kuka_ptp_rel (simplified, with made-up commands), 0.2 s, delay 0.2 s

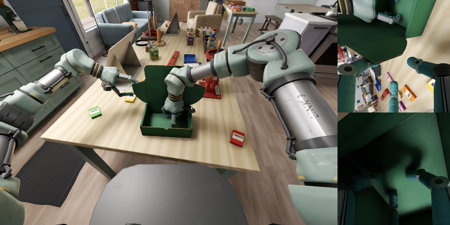R joints 106 8 -127 87 -87 65 111, 523 -21 798, 2 4 -100, -48 88 3, 51, tips 0 -33 146, 29 17 146, -29 16 147. L joints 76 44 -64 75 -86 81 132, 615 173 935, 18 -77 -61, -59 42 -69, 57, tips 0 36 146, 31 -18 147, -32 -18 146. Torso joints 263. Base. Head 0 47. Camera 103 1 1298, 68 0 -73, 0 -100 0

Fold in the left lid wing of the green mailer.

R: PTP_REL {A1 0.03, A2 -0.03, A3 -0.01, A4 0.03, A5 -0.01, A6 -0.01, A7 0.06}
R: GRIP(35.6)
R: SET_thumb({thumb_x 0.0, thumb_y -1.1, thumb_z 0.4})
R: SET_middle({middle_x -2.3, middle_y 1.2, middle_z 1.2})
L: GRIP(57.2)
